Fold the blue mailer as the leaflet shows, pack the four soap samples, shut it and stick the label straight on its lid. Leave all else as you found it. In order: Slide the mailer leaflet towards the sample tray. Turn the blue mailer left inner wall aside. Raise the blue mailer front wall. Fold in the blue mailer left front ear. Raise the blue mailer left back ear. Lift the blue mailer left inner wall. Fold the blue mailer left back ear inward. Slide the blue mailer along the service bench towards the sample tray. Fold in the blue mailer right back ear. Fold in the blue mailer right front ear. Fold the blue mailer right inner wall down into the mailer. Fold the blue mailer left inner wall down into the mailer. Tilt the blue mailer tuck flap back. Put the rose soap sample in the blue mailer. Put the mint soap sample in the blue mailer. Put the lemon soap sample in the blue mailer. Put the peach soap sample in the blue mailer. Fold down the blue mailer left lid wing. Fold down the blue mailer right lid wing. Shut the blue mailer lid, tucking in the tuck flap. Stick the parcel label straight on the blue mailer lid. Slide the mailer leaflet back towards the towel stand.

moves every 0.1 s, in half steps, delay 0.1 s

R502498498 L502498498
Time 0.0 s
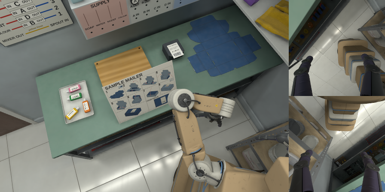C568 R648739281500600500407500536126t500426646i500574647e691653246 L580768317500600500593500464126t500575646i500426647e530679316

E509499
E533496
L500496496 E566493
R500498496 E601489
E626486
E639484
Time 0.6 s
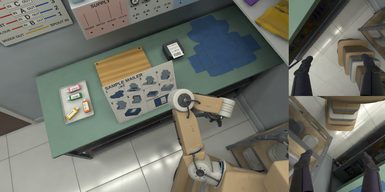C568 R648739281500600500407500536126t500426646i500574647e691653246 L580768317500600500593500464126t500575646i500426647e529679316

E637484
E620486
E590490
hold
hold
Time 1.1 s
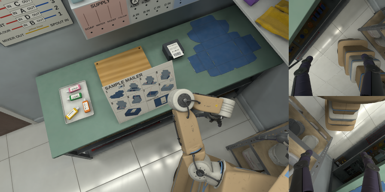C568 R648739281500600500407500536126t500426646i500574647e691653246 L580768317500600500593500464126t500575646i500426647e529679316

hold
hold
hold
hold
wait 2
B499504502
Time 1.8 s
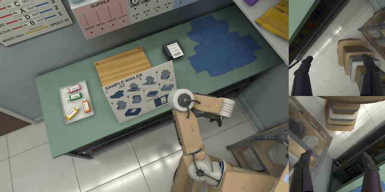C568 R648739281500600500407500536126t500426646i500574647e691653246 L580768317500600500593500464126t500575646i500426647e529679316

B496509504
B494514507
B492520510
B490526512
B487531514
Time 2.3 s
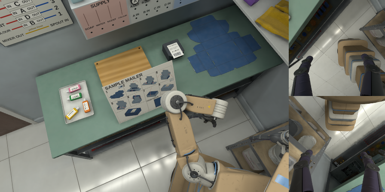C568 R639739281500600500406500534126t500426646i500574647e685653247 L570768316500600500594500466126t500575646i500426647e521679314

B485535517
B483541520
B482545522
B480548523
B478552525
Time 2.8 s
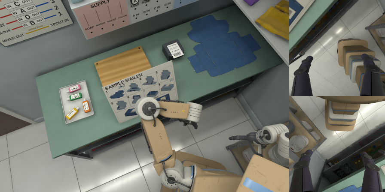C568 R616739282500600500404500528126t500426646i500574647e662653251 L545768313500600500596500472126t500575646i500426647e495679308

B477556527
B476557528
B475559528
B474561529
B474561529
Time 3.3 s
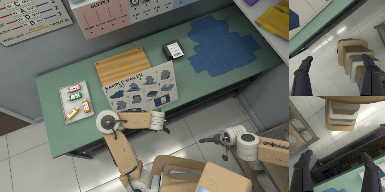C568 R575739280500600500402500518126t500426646i500574647e628653254 L501768303500600500598500482126t500575646i500426647e456679294

B474562530
B474562530
B474560529
B474560529
B476556528
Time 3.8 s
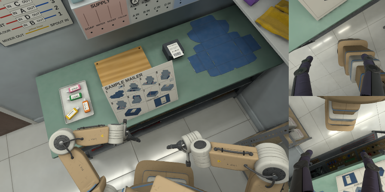C568 R534739274500600500400500507126t500426646i500574647e590653254 L458768289500600500600500493126t500575646i500426647e414679275

B477555527
B479551525
B479549523
B481544521
B483541519
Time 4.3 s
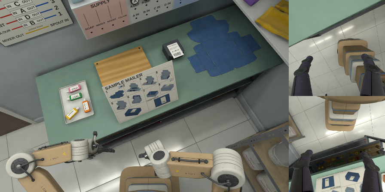C568 R503739266500600500400500499126t500426646i500574647e557653250 L426768275500600500600500501126t500575646i500426647e381679255

B486535517
B488531515
R504498499 B490526512
B492520509
B494514507
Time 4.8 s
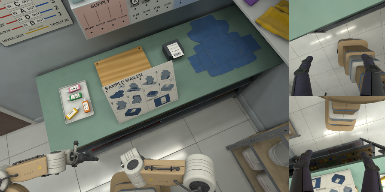C568 R480739259500600500400500493126t500426646i500574647e536653246 L403768263500600500600500507126t500575646i500426647e359679241

B496508504
hold
hold
hold
hold
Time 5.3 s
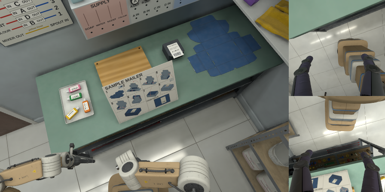C568 R477739257500600500400500492126t500426646i500574647e531653245 L399768260500600500600500508126t500575646i500426647e355679237

hold
E490501
E465504
E431507
E397511
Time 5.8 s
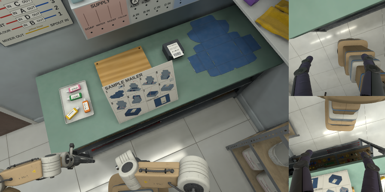C568 R477739257500600500400500492126t500426646i500574647e531653245 L399768260500600500600500508126t500575646i500426647e355679237

E371513
E359515
E362514
E378513
E407510
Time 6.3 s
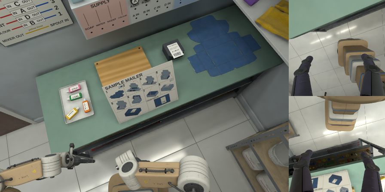C568 R477739257500600500400500492126t500426646i500574647e531653245 L399768260500600500600500508126t500575646i500426647e355679237

E444506
hold
hold
hold
hold
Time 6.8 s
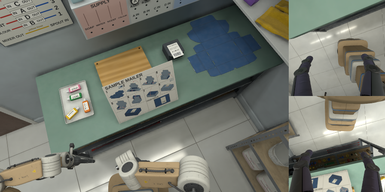C568 R477739257500600500400500492126t500426646i500574647e531653245 L399768260500600500600500508126t500575646i500426647e355679237

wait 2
L503496499
R503492499e499502508 L503490499
R503482499e501498515 L503480499e496502505
R503470497e500490519 L503470499e493500508
R503462497e498480518 L501462496e495488507
R501454498e497472514 L501454496e496476505
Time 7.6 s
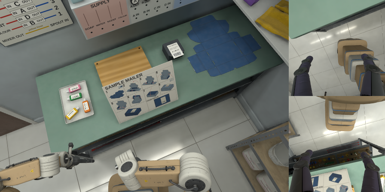C568 R477736257500600500400500492126t500426646i500574647e531652247 L399765261500600500600500508126t500575646i500426647e354679238

R501446498e497468509 L503446499e497472503
R503444497e497468508 L503444499e499468502
R503448497e497466508 L503448499e499466502
R503452499e495466507 L503452497e501468503
R503456499e495466507 L503454499e501468503
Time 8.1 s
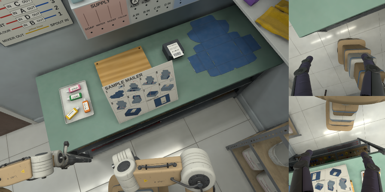C568 R477722257500600500400500492126t500426646i500574647e531644249 L399751260500600500600500508126t500575646i500426647e353671238

R501456496e496466505 L501454498e499468502
R501458496e496466505 L503456499e501468503
R503456497e496466505 L503456497e501466503
R503458499e497466508 L503456497e501464503
R503456499e497466508 L503454497e502460501
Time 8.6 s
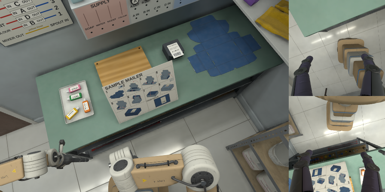C568 R477711257500600500400500492126t500426646i500574647e531634251 L399740260500600500600500508126t500575646i500426647e353662238

R503452499e496464505 L501452498e502458501
R503456497e496466505 L501456498e502460501
R503458497e496466505 L503456497e502460501
R501458496e496466505 L503456497e502458501
R501456496e495466507 L503456497e502458501
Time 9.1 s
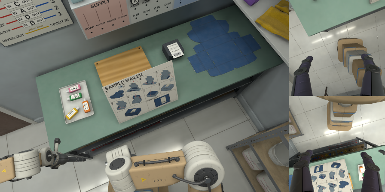C568 R477700257500600500400500492126t500426646i500574647e531625252 L399728260500600500600500508126t500575646i500426647e353651238

R503454497e497466508 L503454499e502458501
R503452499e497466508 L503452499e502456501
R503454499e495466507 L503454497e502458501
R503456497e495466507 L503454497e502458501
R503458497e497468508 L501456496e502460501
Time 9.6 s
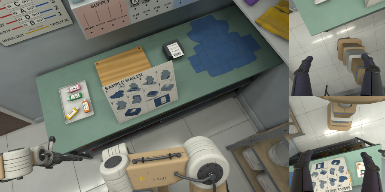C568 R477689257500600500400500492126t500426646i500574647e530616253 L399717260500600500600500508126t500575646i500426647e353640238

R503466497e497468508 L501464498e501464503
R503476497e498476506 L503476499e501474503
R503488497e499488504 L503486499
hold
hold
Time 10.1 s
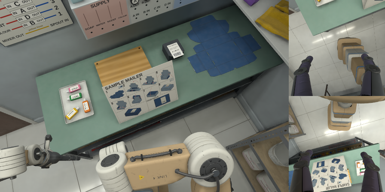C568 R477683257500600500400500492126t500426646i500574647e530609255 L399711261500600500600500508126t500575646i500426647e353632238

hold
B503502498
L503496497 B509505492
B518508484
B526511476
B532513471
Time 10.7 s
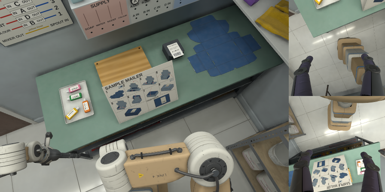C568 R476682260500600500400500494126t500426646i500574647e529609257 L399711265500600500600500506126t500575646i500426647e352632244

B537516466
B540517463
B541517463
B540517464
B537515467
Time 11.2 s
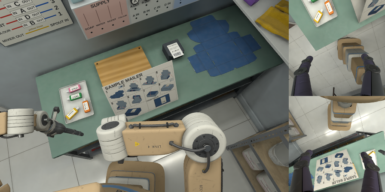C568 R476683278500600500400500506126t500426646i500574647e528609268 L400711293500600500600500494126t500575646i500426647e351631277

B533514471
B525511478
B516507485
B508503493
hold
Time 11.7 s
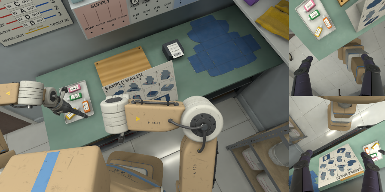C568 R477683292500600500401500516126t500426646i500574647e529609277 L403711313500600500599500484126t500575646i500426647e353631302

hold
hold
hold
hold
hold
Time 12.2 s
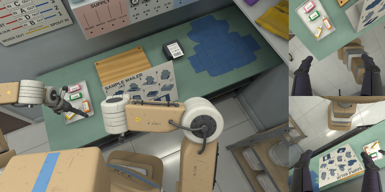C568 R477683292500600500401500516126t500426646i500574647e529609277 L403711314500600500599500484126t500575646i500426647e353631303

hold
E500501
E496516
E489542
E483568
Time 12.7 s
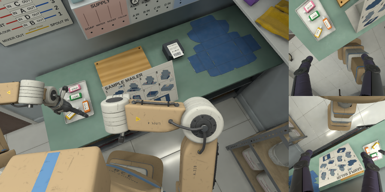C568 R477683292500600500401500516126t500426646i500574647e529609277 L403711314500600500599500484126t500575646i500426647e353631303

E481577
E485562
hold
hold
hold
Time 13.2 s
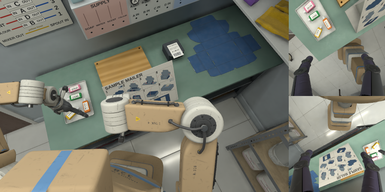C568 R477683292500600500401500516126t500426646i500574647e529609277 L403711314500600500599500484126t500575646i500426647e353631303

hold
hold
hold
L506500500498494498500t500499500i500501500
L526512508484464490500t500488500i500512500e508494502
L548524521470432480500e514494504
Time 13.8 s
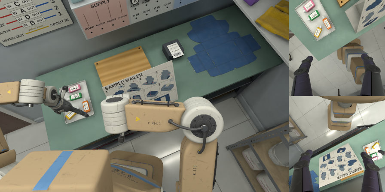C568 R477683292500600500401500516126t500426646i500574647e529609277 L403711314501600499599499486126t500574646i500426647e353632303

L558526527460416477500t500490500i500511500e512512510
L554524523458414479500t500493500i500511500e508542516
L550520517452412483500t500494500i500511500e502552516
L546516511448414487500t500495500i500511500
L540512503444416493500t500494500i500511500
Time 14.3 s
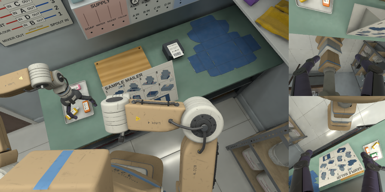C568 R477683292500600500401500516126t500426646i500574647e529609277 L418718319529591472579494561094t500557646i500447647e355637306

L534508497442422499500t500493500i500511500
L528504490440424503500t500492500i500511500
L524502486436426505500t500492500i500512500
L520502484432426507500t500492500i500512500
L516502482430428509500t500492500i500512500
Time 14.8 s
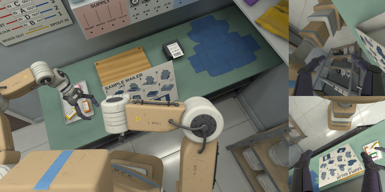C568 R478683292500600500401500516126t500426646i500574647e529609277 L426720318554571456521539590066t500546647i500464647e354651307

L514502480430432511500t500493500i500506500
L512502482428434513500t500489500i500506500
L510504484426438513500t500488500
L506506488428444513500t500498499i500503499
L504504492452462509500t500492498i500514496
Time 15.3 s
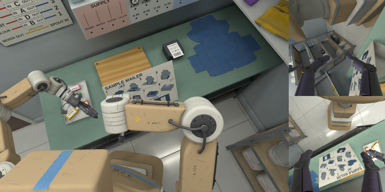C568 R477682292500600500401500516126t500426646i500574647e529609277 L429721314575549455471585544040t500531647i500474647e346666301

Lt500495500i500500499
L504498496498498500500t500492499i500508498
Lt500499501i500494502
hold
hold
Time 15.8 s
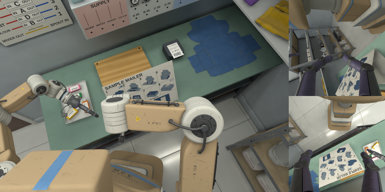C568 R478683292500600500401500516126t500426646i500574647e529609277 L430721314578545457464589528030t500525646i500479646e344671299

L502494496
L502494494
Li500499500
L502496496
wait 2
L504504496468476505500
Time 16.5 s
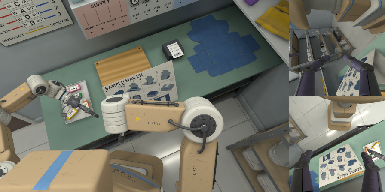C568 R477683292500600500401500516126t500426646i500574647e529609277 L430721314578545457464589528035t500526646i500475647e344671298

L504512496436454511500
L504520500420444513500
L504522506418444513500
L504526514416444511500
L504532520418446509500
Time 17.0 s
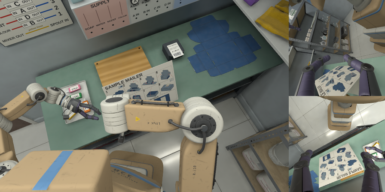C568 R477682292500600500401500516126t500426646i500574647e529609277 L431724315589532467457584467035t500526646i500475647e340681291

L502540526416446507500
L502544530416448505500
L499550532416448503500
L499556536414446501500
L495562536414446497500
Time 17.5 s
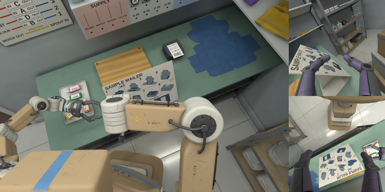C568 R477683292500600500401500516126t500426646i500574647e529609277 L431734322597522488480538410035t500526646i500475647e340694281

L493566536416446495500
L491570536418446493500
L491568532422448491500
L494544518450466493500
L500514506482486498500
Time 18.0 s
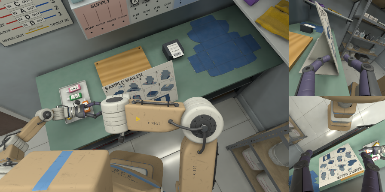C568 R477683292500600500401500516126t500426646i500574647e529609277 L429753334595521521529457414035t500526646i500475647e347707271

L502500500
hold
L506496498
L526496508
L546498519
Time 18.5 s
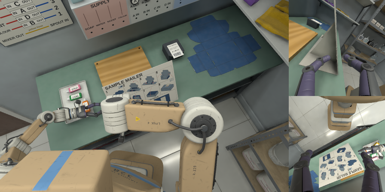C568 R477683292500600500401500516126t500426646i500574647e529609277 L428755335594522526533450420035t500526646i500475647e348709270

L558498523500502502500
L558498523
L542498515
L526498508
L512496502
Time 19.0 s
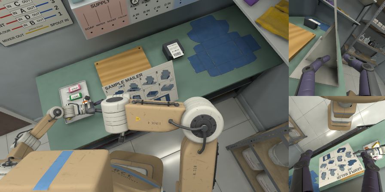C568 R478683292500600500401500516126t500426646i500574647e529609277 L441756340594523524533450420035t500526646i500475647e357711276

hold
hold
hold
L500496498502498500500t500494500i500505500
hold
Lt500494500i500505500
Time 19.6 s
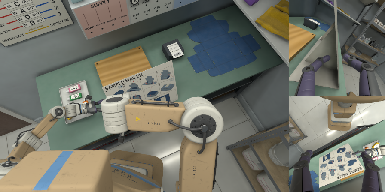C568 R477683292500600500401500516126t500426646i500574647e529609277 L442756341594523525533450420033t500524646i500475647e358711277

Lt500494500i500506500
L498498496t500494500i500505500
L494496494t500494500i500506500
L490496492t500494500i500506500
L488496492t500494500i500506500
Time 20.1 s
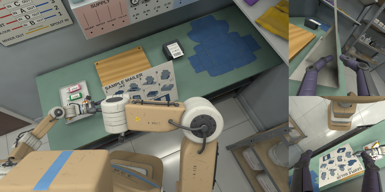C568 R477683292500600500401500516126t500426646i500574647e529609277 L441756341594523526534451420014t500514646i500484647e357711276

L484498490t500494500i500506500
L484498490t500499500i500506500
Lt500501499i500506500
Lt500497499i500502499
Lt500491497i500508496
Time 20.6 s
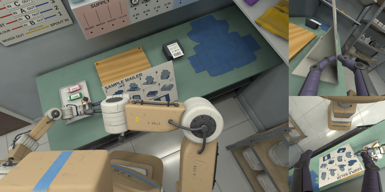C568 R477683292500600500401500516126t500426646i500574647e529609277 L438756339594523526534451420002t500510647i500492647e355711274

Lt500487495i500515492
L500496498t500490495i500514493
Lt500498499i500505498
Lt500503500i500499500
Lt500505500i500496500
Lt500506500i500494500
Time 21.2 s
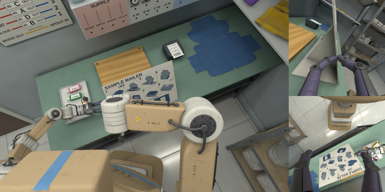C568 R477683292500600500401500516126t500426646i500574647e529609277 L438756339594523526534451420000t500509646i500492647e355711274

Lt500509500i500490500
Li500492500
Lt500504500i500495500
Li500499500
hold
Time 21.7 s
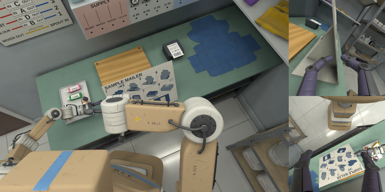C568 R477683292500600500401500516126t500426646i500574647e529609277 L438756339594523526534451420020t500519646i500482647e355711274

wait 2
L504496498
L506496498
L508496500
L512496504
L518496506
L522498508
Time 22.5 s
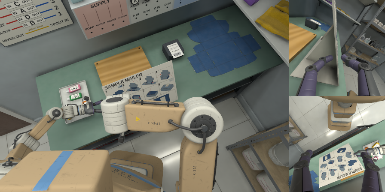C568 R477683292500600500401500516126t500426646i500574647e529609277 L439756340594522526534451420020t500519646i500482647e356711275

L520498508
L514496504
hold
hold
hold
Lt500495500i500505500
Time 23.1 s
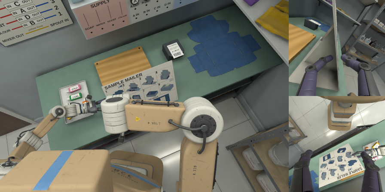C568 R477683292500600500401500516126t500426646i500574647e529609277 L443756342594522526534451420020t500519646i500482647e359711277

hold
Lt500495500i500505500
Lt500495500i500505500
Lt500495500i500505500
Lt500495500i500505500
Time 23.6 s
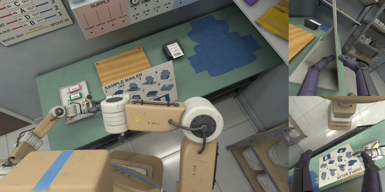C568 R477683292500600500401500516126t500426646i500574647e529609277 L443756342594523526534451420008t500512646i500488647e359711277

Lt500499500i500505500
Lt500499500i500503500
Lt500495498i500506497
L500496494t500488495i500514493
L496498488t500484491i500520488
L492498476500498500500t500485492e480500482
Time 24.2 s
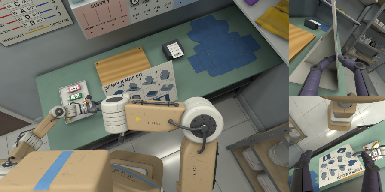C568 R478683292500600500401500516126t500426646i500574647e529609277 L442756341594523526534451420000t500508646i500493646e358711277

L491498462500494500500t500485493i500521489
L487498442500492500500
L483498426500490500500
L477498412500488500500
L472498406500486500500
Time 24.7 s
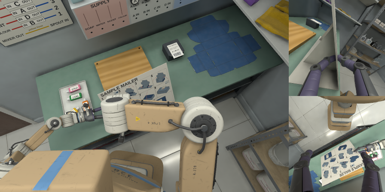C568 R477683292500600500401500516126t500426646i500574647e529609277 L439756329592523532539451422000t500507646i500493646e351713264

L463498407500486498500
L461498419500490498500
L463498435500492500500
L471498456
L482498476502498500500
